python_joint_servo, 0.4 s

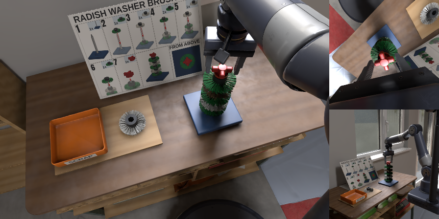R joints 0 31 74 0 75 -166, 540 -2 237, 0 0 -100, 24 97 0, 63. Torso joints 455. Base. Camera 191 171 718, 47 -1 -88, -14 -99 -6
arm.servo_j([0.004, 0.544, 1.290, 0.000, 1.309, -2.902])
arm.gripper.move(0.063)
torso.move(0.455)
base.move(0.000, 0.000, 0.000)

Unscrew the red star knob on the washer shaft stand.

arm.servo_j([0.003, 0.539, 1.294, 0.001, 1.304, -2.383])
